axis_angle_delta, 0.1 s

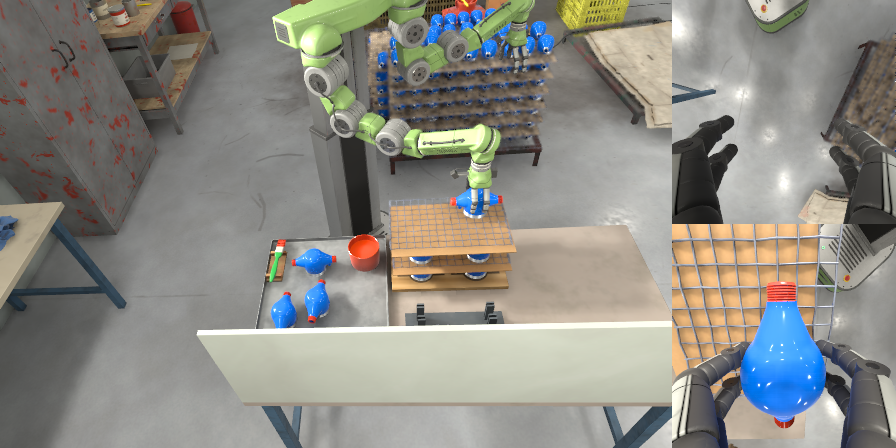R 596 -39 260, 1 0 -100, -71 70 0, 70, tips 19 -44 146, 18 42 146, -18 42 146, -18 -44 146. L 263 645 343, 1 -1 -100, -87 50 -1, 111, tips 18 64 147, 18 -64 146, -18 -64 147, -18 64 147. Base. Camera 1197 -1039 1396, -56 39 -73, 67 73 -12

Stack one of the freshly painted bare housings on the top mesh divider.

right position: -0.1 0.0 0.4; rotation: -0.67 0.74 -0.06 0.1; gripper: 7.1; thumb: 0.0 -0.1 0.0; index: 0.0 0.0 0.0; middle: 0.0 0.1 0.0; ring: 0.0 -0.1 0.0
left position: 0.0 0.0 0.0; gripper: 11.2; thumb: 0.0 0.0 0.0; index: 0.0 0.0 0.0; middle: 0.0 0.0 0.0; ring: 0.0 0.0 0.0
base: 0.0 0.0 0.0
